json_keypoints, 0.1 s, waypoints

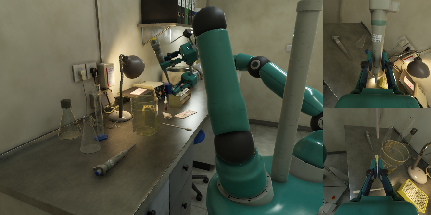R 545 160 1101, -31 86 -41, 86 43 25, 2. L 459 251 1246, 29 89 -35, 85 -7 53, 22. Camera -384 580 1343, 89 -34 -30, -36 -93 -1
{"right": {"points": [582.5, 56.9, 1149.4, 535.5, 155.1, 1097.8, 554.5, 164.7, 1103.4]}, "left": {"points": [423.5, 144.1, 1288.2, 476.5, 249.3, 1257.2, 441.1, 252.2, 1235.0]}}

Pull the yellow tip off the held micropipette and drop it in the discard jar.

{"right": {"points": [582.3, 71.4, 1145.1, 541.0, 175.4, 1100.6, 559.3, 182.9, 1105.8]}, "left": {"points": [436.0, 175.9, 1292.1, 482.7, 282.5, 1261.2, 465.2, 285.6, 1252.0]}}
